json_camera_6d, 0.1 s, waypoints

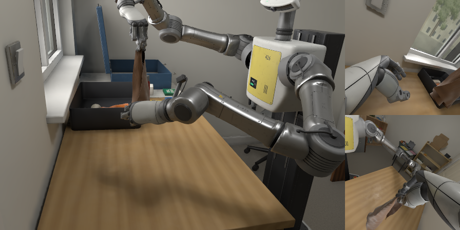R -120 -252 1045, 1 92 40, 55 33 -77, 0, tips 18 48 134, 28 55 136, 7 51 135, -11 47 60. L -104 -3 903, -20 16 97, 98 -3 21, 40, tips 14 -22 135, 26 -79 136, 7 -79 136, -11 -44 71. Base. Camera 551, 5 -93 -36
{"right": {"position": [-0.120, -0.252, 1.045], "rotation": [0.837, -0.224, 0.500, 0.547, 0.329, -0.770], "gripper": 0.000, "thumb": [0.018, 0.048, 0.134], "index": [0.028, 0.055, 0.136], "middle": [0.007, 0.051, 0.135], "ring": [-0.011, 0.047, 0.060]}, "left": {"position": [-0.104, -0.003, 0.903], "rotation": [-0.064, -0.987, 0.150, 0.978, -0.032, 0.208], "gripper": 0.040, "thumb": [0.014, -0.022, 0.135], "index": [0.026, -0.079, 0.136], "middle": [0.007, -0.079, 0.136], "ring": [-0.011, -0.044, 0.071]}, "base": [0.000, 0.000, 0.000]}

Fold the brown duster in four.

{"right": {"position": [-0.120, -0.252, 1.045], "rotation": [0.836, -0.225, 0.501, 0.549, 0.328, -0.769], "gripper": 0.000, "thumb": [0.021, 0.074, 0.121], "index": [0.021, 0.038, 0.129], "middle": [0.005, 0.039, 0.126], "ring": [-0.011, 0.045, 0.061]}, "left": {"position": [-0.116, -0.012, 0.911], "rotation": [-0.001, -0.990, 0.142, 0.996, 0.012, 0.094], "gripper": 0.039, "thumb": [0.014, -0.023, 0.135], "index": [0.026, -0.079, 0.136], "middle": [0.007, -0.079, 0.136], "ring": [-0.011, -0.043, 0.071]}, "base": [0.000, 0.000, 0.000]}
